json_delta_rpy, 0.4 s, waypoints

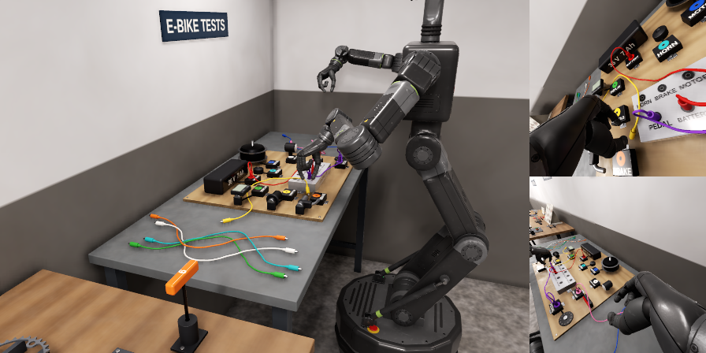R 431 -388 1114, -29 50 -82, 86 50 0, 10, tips 15 29 124, 15 65 126, 7 43 74, -10 40 66, -21 39 59. L 346 246 904, -7 20 -98, -95 -31 0, 11, tips 15 -29 124, 15 -65 126, 6 -44 74, -10 -40 66, -22 -39 59. Base. Camera -24 1571 1421, 35 -87 -35, -93 -37 -2

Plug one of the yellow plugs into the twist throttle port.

{"right": {"position": {"x": 0.2, "y": 1.6, "z": -0.4}, "thumb": {"thumb_x": 0.1, "thumb_y": 0.7, "thumb_z": 0.0}, "index": {"index_x": -0.4, "index_y": 0.4, "index_z": 0.1}, "middle": {"middle_x": 0.0, "middle_y": -0.1, "middle_z": -0.6}, "ring": {"ring_x": 0.0, "ring_y": 0.0, "ring_z": 0.1}, "little": {"little_x": 0.3, "little_y": 0.0, "little_z": -0.5}}, "left": {"position": {"x": 0.5, "y": 2.8, "z": -0.6}, "grip": 0.12, "thumb": {"thumb_x": 0.1, "thumb_y": 0.7, "thumb_z": 0.0}, "index": {"index_x": 0.3, "index_y": -0.1, "index_z": 0.4}, "middle": {"middle_x": -0.1, "middle_y": 0.4, "middle_z": -0.5}, "ring": {"ring_x": -0.1, "ring_y": 0.0, "ring_z": -0.1}, "little": {"little_x": 0.2, "little_y": 0.1, "little_z": 0.0}}}
